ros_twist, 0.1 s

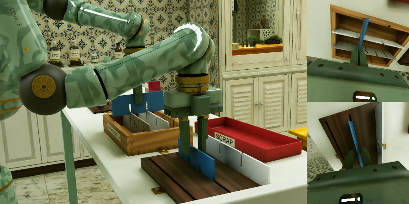R 372 -425 66, 0 0 -100, 97 -23 0, 26. L 455 -65 108, -1 -1 -100, -22 -98 1, 3. Base. Camera -95 -1006 311, 53 83 -19, 84 -55 -5

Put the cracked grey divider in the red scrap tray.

right_twist: {linear: {x: 0.021, y: 0.165, z: 0.096}, angular: {x: 0.00, y: 0.00, z: 0.00}}
right_gripper: {position: 0.026}
left_twist: {linear: {x: -0.002, y: 0.144, z: 0.078}, angular: {x: 0.00, y: -0.01, z: 0.39}}
left_gripper: {position: 0.000}
cmd_vel: {linear: {x: 0.000, y: 0.000}, angular: {z: 0.00}}
